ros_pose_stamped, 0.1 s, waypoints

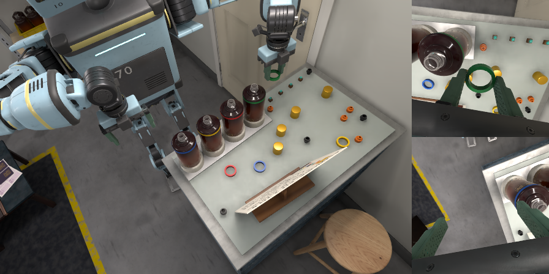R 355 -86 288, 0 0 -100, 0 100 0, 110. L 356 424 239, 0 0 -100, 0 100 0, 44. Base. Camera 863 -2 910, -51 13 -85, 45 88 -14
right_pose: {position: {x: 0.3553, y: -0.0860, z: 0.2877}, orientation: {x: -0.001, y: -1.000, z: -0.002, w: 0.002}}
right_gripper: {position: 0.1100}
left_pose: {position: {x: 0.3564, y: 0.4242, z: 0.2393}, orientation: {x: 0.000, y: 1.000, z: 0.001, w: 0.002}}
left_gripper: {position: 0.0439}
base: {forward: 0.0000, left: 0.0000, turn_left: 0.000}

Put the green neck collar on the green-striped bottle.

right_pose: {position: {x: 0.3555, y: -0.0861, z: 0.2878}, orientation: {x: -0.001, y: -1.000, z: -0.001, w: 0.000}}
left_pose: {position: {x: 0.3543, y: 0.3486, z: 0.2476}, orientation: {x: -0.001, y: 1.000, z: -0.001, w: 0.000}}
left_gripper: {position: 0.0340}
base: {forward: 0.0005, left: 0.0002, turn_left: 0.000}
